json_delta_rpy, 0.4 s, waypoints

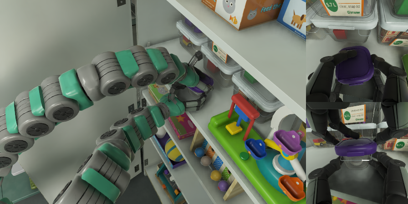R 836 -46 23, 100 -4 -5, -4 -100 0, 59, tips 0 -40 145, 12 38 147, -12 36 146. L 862 -55 63, 77 -9 -64, -19 -98 -9, 55, tips 0 40 145, 12 -8 140, -12 -55 146. Camera 274 -428 676, 47 50 -73, 73 -69 0

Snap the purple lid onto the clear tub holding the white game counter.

{"right": {"position": {"x": 0.2, "y": -0.1, "z": 0.3}, "grip": 0.36, "thumb": {"thumb_x": 0.0, "thumb_y": 14.4, "thumb_z": -2.0}, "index": {"index_x": 0.0, "index_y": -12.0, "index_z": -1.9}, "middle": {"middle_x": 0.0, "middle_y": -10.5, "middle_z": -1.9}}, "left": {"position": {"x": 0.9, "y": 0.4, "z": -18.7}, "rotation": {"roll": -0.1, "pitch": 0.6, "yaw": 0.1}, "grip": 0.32, "thumb": {"thumb_x": 0.0, "thumb_y": -34.0, "thumb_z": -10.0}, "index": {"index_x": 0.0, "index_y": -0.5, "index_z": -0.3}, "middle": {"middle_x": 0.0, "middle_y": 48.0, "middle_z": -8.0}}}
